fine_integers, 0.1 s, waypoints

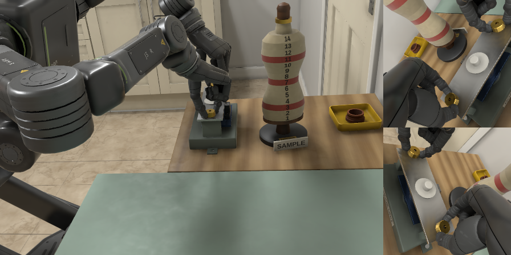R 464 -83 97, -1 -1 -100, 75 66 -1, 7, tips 15 31 124, 15 63 126, 7 44 65, -9 40 58, -21 41 53. L 465 74 98, 0 0 -100, -87 49 0, 7, tips 15 -32 124, 15 -64 126, 7 -44 66, -10 -41 58, -21 -41 53. Base. Camera 559 -919 518, -15 86 -48, 99 11 -10
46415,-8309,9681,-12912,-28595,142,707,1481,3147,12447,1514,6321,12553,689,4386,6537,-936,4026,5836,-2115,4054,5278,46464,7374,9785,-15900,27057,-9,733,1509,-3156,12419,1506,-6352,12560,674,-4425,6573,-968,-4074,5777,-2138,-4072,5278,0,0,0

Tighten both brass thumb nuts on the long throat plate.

46511,-8326,9695,-19223,-24773,119,0,1621,4597,12010,1804,4874,12110,687,4388,6306,-1037,4131,5723,-2076,4039,5129,46459,7471,9746,-9315,30056,5,0,1627,-4396,12061,1718,-4821,12081,676,-4524,6309,-978,-4102,5700,-2143,-4168,5141,-26,-25,5
